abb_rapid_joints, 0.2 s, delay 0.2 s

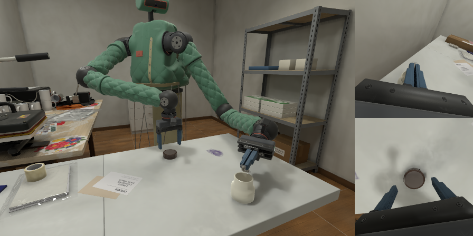R joints 68 -13 -101 78 -111 80 -140, 551 411 791, 0 1 -100, 82 -57 0, 89. L joints -5 33 31 88 -91 48 -61, 695 760 843, 94 -22 -28, -23 -97 0, 3. Torso joints 750. Camera 1238 801 1134, -86 -44 -26, -45 89 -2
T_ROB_R: MoveAbsJ [68.1,-12.7,-100.6,78.4,-110.6,80.0,-140.3], vmax, fine, tool0;
T_ROB_R: g_MoveTo 89.0;
T_ROB_L: MoveAbsJ [-5.1,32.8,31.3,87.8,-91.2,47.7,-60.7], vmax, fine, tool0;
T_ROB_L: g_MoveTo 3.2;
Set_torso [750.0];

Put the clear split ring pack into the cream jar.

T_ROB_R: MoveAbsJ [68.1,-12.6,-100.6,78.5,-110.6,80.0,-140.3], vmax, fine, tool0;
T_ROB_L: MoveAbsJ [-3.5,31.0,31.0,84.7,-88.4,47.4,-66.0], vmax, fine, tool0;
T_ROB_L: g_MoveTo 43.2;
